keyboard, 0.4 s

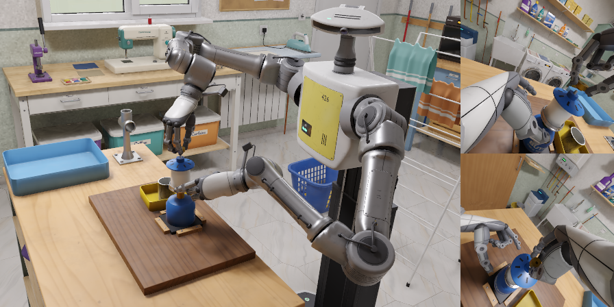R -119 535 1214, -1 100 1, -56 0 -83, 18, tips 15 32 134, 26 65 135, 7 67 135, -11 46 60. L -79 627 1163, -55 47 69, 78 0 63, 59, tips 10 1 134, 16 -103 135, 7 -47 80, -11 -44 72. Base. Camera 818, 2 41 91, 100 -4 0

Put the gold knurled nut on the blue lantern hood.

R> f11 x15 L> a24 f20 w31
